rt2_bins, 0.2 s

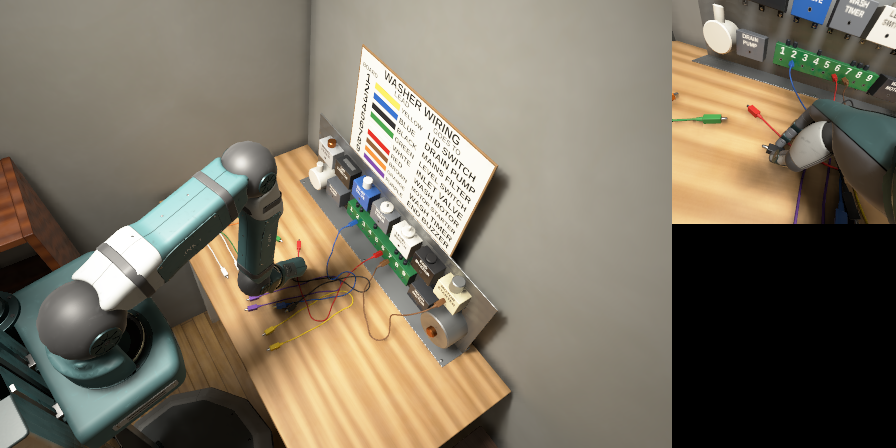R 512 99 18, 16 40 -90, 93 -37 0, 1, tips 15 34 125, 16 56 126, 7 44 66. Base. Camera 110 -425 1134, 44 40 -80, 73 -68 7

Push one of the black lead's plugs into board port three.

0 128 128 128 148 120 108 255 128 128 128 128 128 128 128 128 128 128 128 128
